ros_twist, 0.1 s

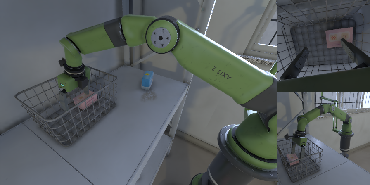R 611 133 75, 26 3 -97, 13 -99 1, 104. Camera 174 369 427, 41 -70 -59, -85 -53 3

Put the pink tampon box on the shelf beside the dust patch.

twist: {linear: {x: 0.007, y: -0.095, z: -0.008}, angular: {x: -0.04, y: 0.02, z: -0.13}}
gripper: {position: 0.104}
